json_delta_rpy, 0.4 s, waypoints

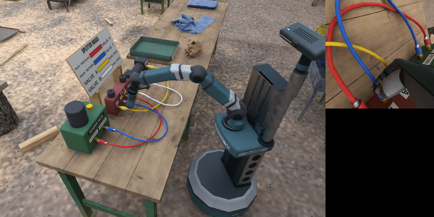R 651 -302 880, 4 -67 -74, 43 68 -60, 2, tips 19 34 124, 17 57 125, 6 44 63. Base. Camera 716 838 1872, -18 -71 -68, -97 24 0

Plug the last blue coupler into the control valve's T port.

{"arm": {"position": {"x": 11.6, "y": -7.9, "z": 2.1}, "rotation": {"roll": -0.4, "pitch": -0.8, "yaw": 0.1}, "grip": 0.00, "thumb": {"thumb_x": -0.2, "thumb_y": 31.1, "thumb_z": -14.1}, "index": {"index_x": 4.8, "index_y": -30.7, "index_z": -16.2}, "middle": {"middle_x": -0.1, "middle_y": 0.0, "middle_z": -0.1}}, "base": {"forward": 0.2, "left": 0.0, "turn_left": 0.0}}
